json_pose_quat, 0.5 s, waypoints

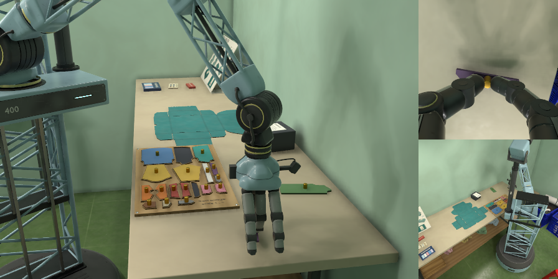R 748 288 37, 1 0 -100, 82 -58 1, 7, tips 0 -17 175, 30 108 169, 0 13 178, -30 108 170. Base. Camera 1325 -372 582, -70 62 -36, 66 75 0
{"arm": {"position": [0.748, 0.288, 0.037], "rotation": [0.003, 0.888, 0.460, 0.003], "gripper": 0.007, "thumb": [0.000, -0.017, 0.175], "index": [0.030, 0.108, 0.169], "middle": [0.000, 0.013, 0.178], "ring": [-0.030, 0.108, 0.170]}, "base": [0.000, 0.000, 0.000]}

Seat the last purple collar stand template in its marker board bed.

{"arm": {"position": [0.699, 0.295, 0.060], "rotation": [0.000, 0.716, 0.699, 0.000], "gripper": 0.000, "thumb": [0.000, -0.009, 0.172], "index": [0.030, 0.098, 0.176], "middle": [0.000, -0.002, 0.171], "ring": [-0.030, 0.098, 0.176]}}
